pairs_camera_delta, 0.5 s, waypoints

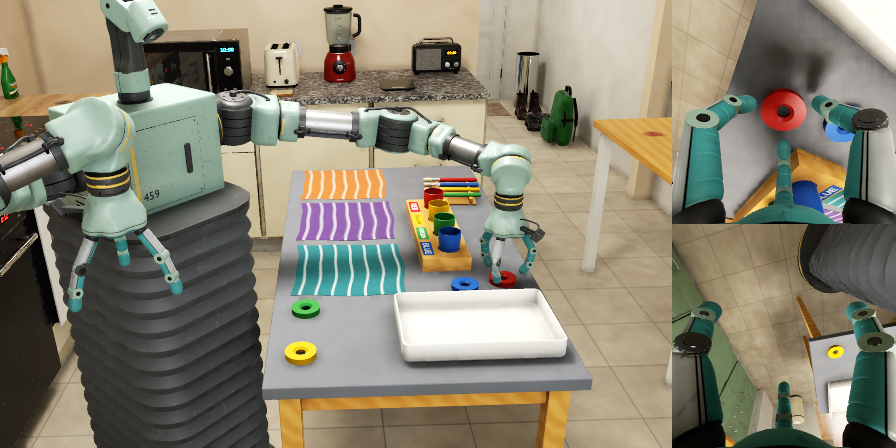R -319 87 1025, 3 91 41, 67 -32 67, 142, tips 0 -82 147, 71 41 147, -71 41 147. L 368 98 1490, 3 91 41, -49 37 -79, 71, tips 0 44 147, 37 -22 147, -37 -22 146. Base. Camera 739, -3 -91 -41

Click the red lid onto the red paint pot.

R: position x=+0 y=+0 z=+0 | L: position x=+1 y=+16 z=+8 rotation rx=+0.0 ry=+0.0 rz=-0.1 grip=+2 thumb thumb_x=+0 thumb_y=+1 thumb_z=+0 index index_x=+1 index_y=+0 index_z=+0 middle middle_x=-1 middle_y=-1 middle_z=+0
